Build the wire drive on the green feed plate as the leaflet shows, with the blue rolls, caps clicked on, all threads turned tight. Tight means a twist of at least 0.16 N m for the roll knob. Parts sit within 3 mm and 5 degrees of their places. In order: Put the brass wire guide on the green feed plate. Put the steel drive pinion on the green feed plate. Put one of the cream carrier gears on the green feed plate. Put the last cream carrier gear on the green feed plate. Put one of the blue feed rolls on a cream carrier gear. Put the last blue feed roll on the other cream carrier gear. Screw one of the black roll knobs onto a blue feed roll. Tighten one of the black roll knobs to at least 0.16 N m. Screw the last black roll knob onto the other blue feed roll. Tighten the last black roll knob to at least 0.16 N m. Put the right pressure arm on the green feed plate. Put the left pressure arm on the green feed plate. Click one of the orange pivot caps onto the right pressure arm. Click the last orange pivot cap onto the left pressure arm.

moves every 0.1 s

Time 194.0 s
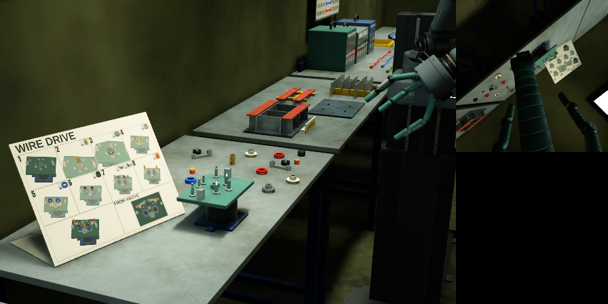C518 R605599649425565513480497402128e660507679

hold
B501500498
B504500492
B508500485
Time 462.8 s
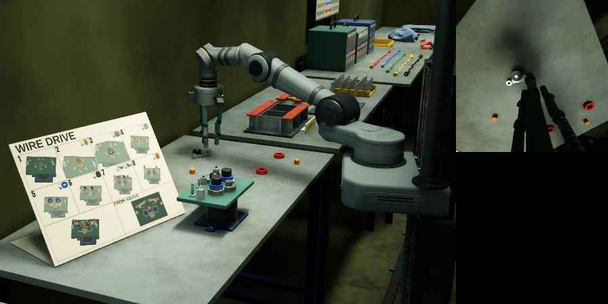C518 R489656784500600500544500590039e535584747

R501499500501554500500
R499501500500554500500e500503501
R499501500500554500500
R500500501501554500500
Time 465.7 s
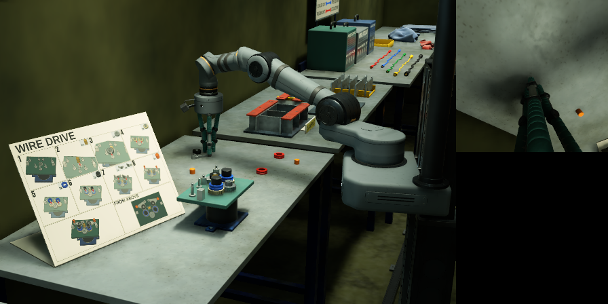C518 R488664784500600500590500455017e534585747

hold
hold
R499490498500498500500
R499480494500496500500
R499475483500491500500
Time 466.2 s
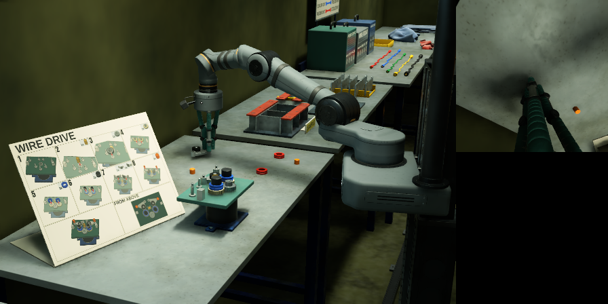C518 R488660783500600500591501458017e535582746

R500476473500485499500
R500480468500482499500
R499484467499481500500
R499487470499481500500
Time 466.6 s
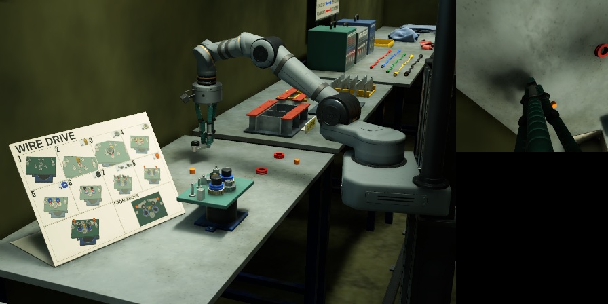C518 R487651770500600501598501482017e537570738

R500489472499481500500
R499491473499481499500
R499491474500481499500
R499492475500482500500
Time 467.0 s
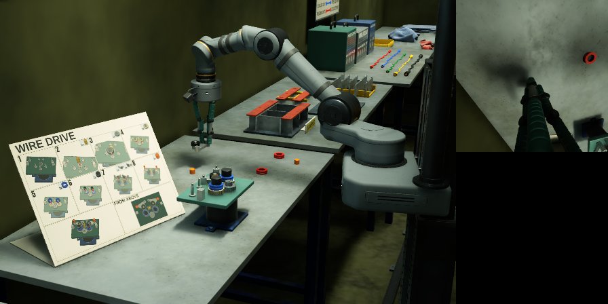C518 R487647758500600501599500511017e539563731

R499493476499482500500
R499493477499481500500
R499493477499481500500
R499494477500481499500
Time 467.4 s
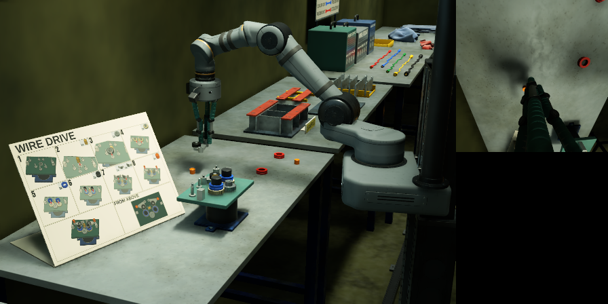C518 R487644748499600501593500538017e540559725

R499494479500481499500
R499495479499481500500
R499495480499482500500
R500495480499482500500e503497492
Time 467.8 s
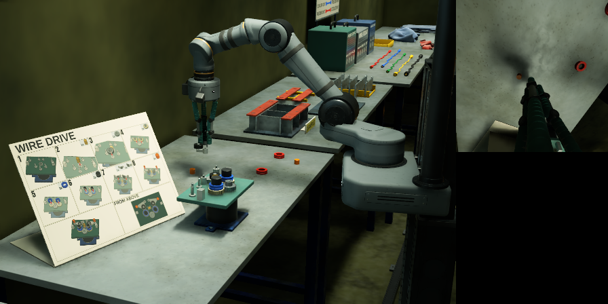C518 R486642740500600501580500560017e541556720

R499494479499481499500e503499492
R499495480500481499500
R499495481500482500500
R499496480499482500500
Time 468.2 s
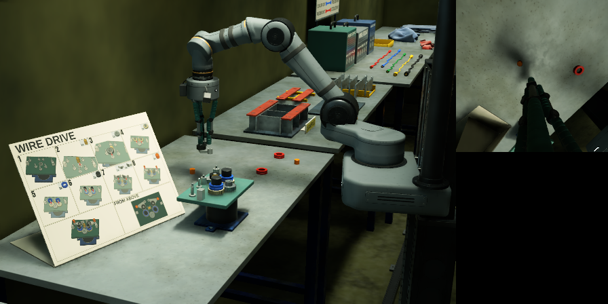C518 R486640731500600501560499580017e542555716

R499495480499481500500
R499496481499481500500
R499496480499481499500
R500496480500482499500
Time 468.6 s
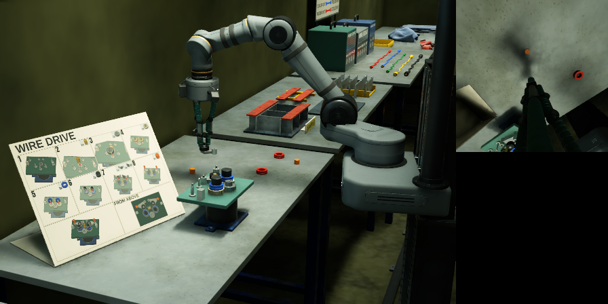C518 R485638722500600500532500595017e543553712

R499496481500482500500
R499496481500481500500
R499496481499481500500
R499496481499481500500
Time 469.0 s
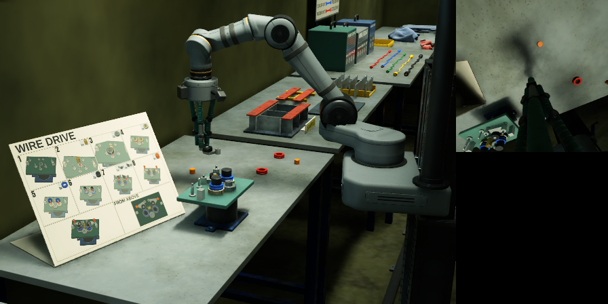C518 R485636714500600500504500600017e543552708

R499496481500481499500
R500496481500482499500
R499497482500483500500
R500498488499489500500
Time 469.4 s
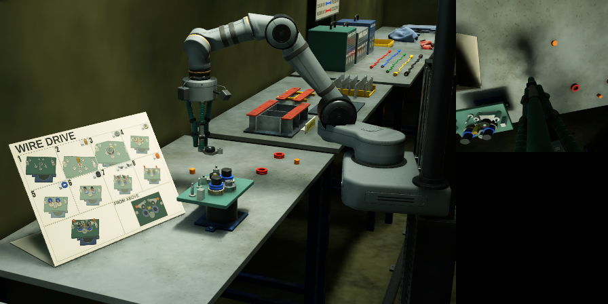C518 R485635706500600501480500598017e543551704

hold
hold
hold
R499498492500492500500
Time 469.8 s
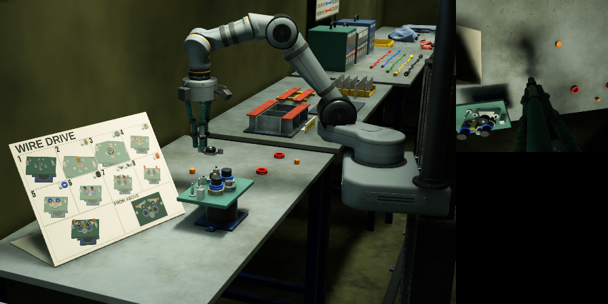C518 R485634704500600500474500596017e543551703

R499497484500484500500
R499496479501481500500
R499496479500481500500
R499497480500481499500
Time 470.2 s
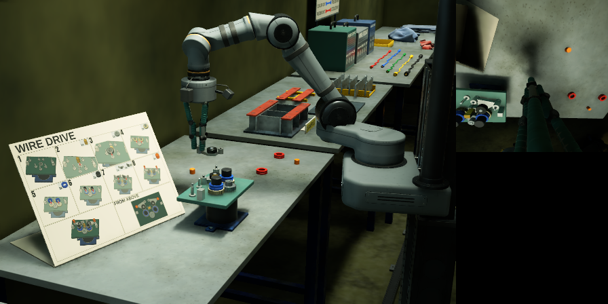C518 R484633696500600500450499586017e543550699

R499497480500481499500
R499497479500481500500
R499496479500482500500
R500496479499482500500
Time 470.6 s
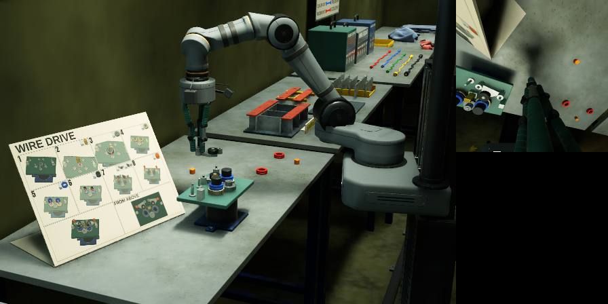C518 R484632689500600501430499571017e542550695

R499497478499481500500
R499497478500481500500
R499497477500481499500
R499497476500481499500
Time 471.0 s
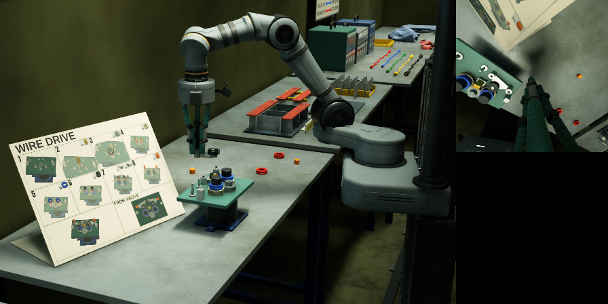C518 R484630679500600500413500549017e541550690

R499497476500482500500
R498496475500482500500
R499496474500481500500
R499497473500481500500
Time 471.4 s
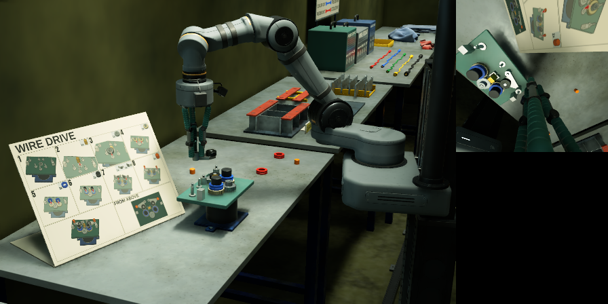C518 R483629669500600501403500522017e539551684

R498497471500481500500
R498497469500481500500
R498497467500482499500
R498497463499482499500
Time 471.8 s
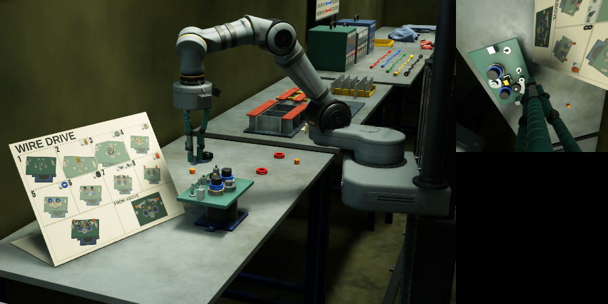C518 R482628654500600501400500490017e537552676

R498497459499482500500
R498499457500487501500e492510474
R498501458500492501500
R499506469
